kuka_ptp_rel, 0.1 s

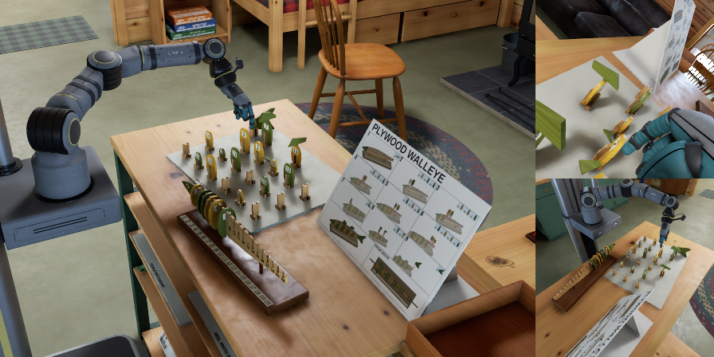R joints -55 78 -79 59 38 75 87, 599 109 115, 12 2 -99, 15 -99 0, 40, tips 13 3 105, 13 75 105, 5 37 62. Torso joints 580. Base. Camera -118 -1549 1059, 36 76 -53, 90 -43 0

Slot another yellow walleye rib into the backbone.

PTP_REL {A1 0.01, A2 0.80, A3 0.56, A4 0.17, A5 0.24, A6 -0.83, A7 0.48}
